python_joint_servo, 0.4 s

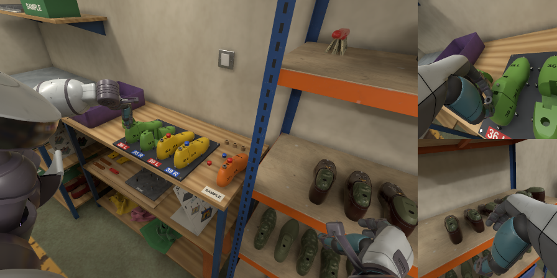R joints 72 79 -35 131 -131 49 -86, 689 -281 1082, 39 58 -72, 90 -38 19, 80, tips 21 8 153, 30 108 155, 6 108 154. L joints 140 110 -106 134 45 -95 89, 446 637 966, 4 6 -100, -37 -93 -7, 11, tips 21 -41 153, 30 -76 154, 6 -70 153. Torso joints 389. Base. Camera 268 -335 1514, 47 68 -57, 84 -54 4
right.servo_j([1.251, 1.385, -0.610, 2.292, -2.293, 0.852, -1.506])
right.gripper.move(0.080)
right.move_thumb(0.021, 0.008, 0.153)
right.move_index(0.030, 0.108, 0.155)
right.move_middle(0.006, 0.108, 0.154)
left.servo_j([2.445, 1.924, -1.859, 2.334, 0.792, -1.664, 1.545])
left.gripper.move(0.011)
left.move_thumb(0.021, -0.041, 0.153)
left.move_index(0.030, -0.076, 0.154)
left.move_middle(0.006, -0.070, 0.153)
torso.move(0.389)
base.move(0.000, 0.000, 0.000)

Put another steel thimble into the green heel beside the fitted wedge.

right.move_thumb(0.022, 0.008, 0.153)
left.servo_j([2.445, 1.923, -1.855, 2.334, 0.794, -1.665, 1.544])
left.gripper.move(0.017)
left.move_thumb(0.021, -0.039, 0.153)
left.move_index(0.030, -0.080, 0.154)
left.move_middle(0.006, -0.074, 0.153)
